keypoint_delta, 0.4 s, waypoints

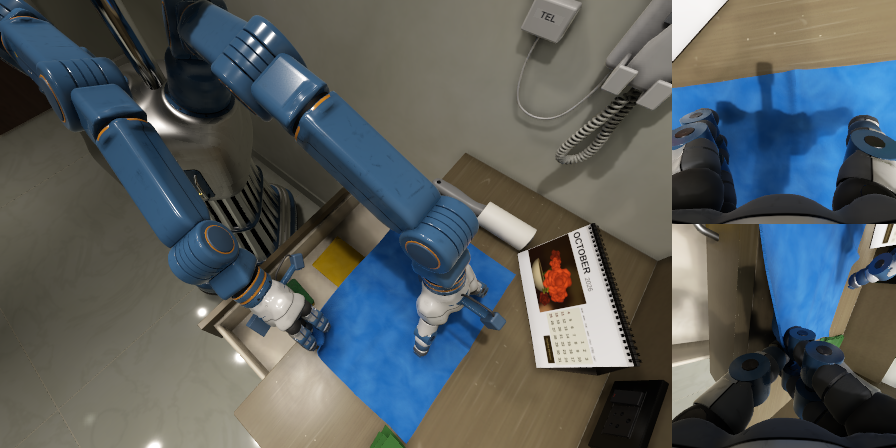R -53 540 89, 64 68 -36, 59 -73 -34, 0, tips 0 -5 116, 16 9 120, -20 4 118. L 181 532 113, 29 93 -23, -71 5 -71, 115, tips 0 73 115, 15 -71 117, -15 -72 117. Camera 1420, -2 88 48, 100 2 0

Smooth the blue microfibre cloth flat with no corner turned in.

R500500500t500513491i499487493m505492496 L503502499504497499499499493t500499501i500500500m500500500
